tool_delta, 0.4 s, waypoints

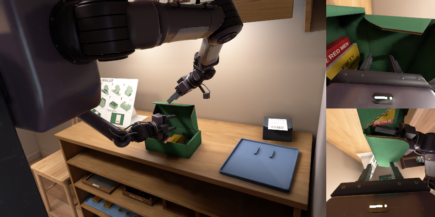R 8 333 1000, -68 64 36, -51 -6 -86, 53. L -3 451 998, 70 16 69, 12 -99 10, 48. Base. Camera 1368, -4 35 94, 99 12 0

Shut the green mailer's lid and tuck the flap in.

R522502517488500515500 L500500500500500500500 B500500500
